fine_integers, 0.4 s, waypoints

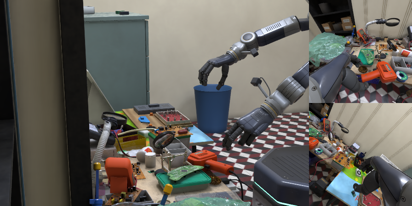R 369 -248 533, 34 5 -94, 93 13 34, 48, tips 15 16 124, 21 79 125, 4 79 125, -12 80 122, -28 82 109. L 454 194 434, 33 -37 -87, -84 -54 -8, 59, tips 15 -10 124, 24 -83 126, 6 -84 125, -10 -40 66, -21 -39 60. Base. Camera 1025 1546 903, -22 -95 -23, -97 23 -2
36887,-24803,53335,18954,21778,3865,4824,1503,1553,12405,2099,7862,12507,408,7893,12468,-1243,8004,12173,-2751,8216,10919,45435,19355,43387,25137,-14045,7242,5875,1521,-990,12431,2382,-8348,12570,615,-8380,12507,-972,-4002,6599,-2091,-3930,5959,0,0,0

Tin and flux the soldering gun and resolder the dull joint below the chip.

36904,-24775,53347,18979,21778,3882,4988,1513,1433,12410,2096,7915,12503,406,7829,12461,-1246,7986,12170,-2746,8201,10921,47518,16314,41177,25260,-15113,6230,5874,1531,-957,12430,2387,-8328,12570,630,-8333,12519,-976,-4005,6618,-2065,-3932,5971,-11,-6,0
